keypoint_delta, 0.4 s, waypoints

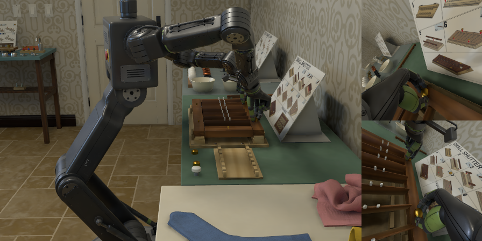R 284 520 1682, 1 100 2, 59 -2 80, 17, tips 15 30 124, 24 64 125, 6 61 125, -10 40 62, -21 40 56. L 282 520 1941, 1 100 1, -59 1 -81, 17, tips 14 -30 124, 25 -63 126, 6 -60 125, -10 -40 63, -21 -39 57. Base. Camera 588, -1 30 95, 100 2 0

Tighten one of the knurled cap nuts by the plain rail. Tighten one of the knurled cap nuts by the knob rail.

R498502502504499523500499472t502515496i499493498m499493498r500500497l500500497 L502500502502500521500501471t502486496i498509498m500504498r500500496l500500496 B500500500
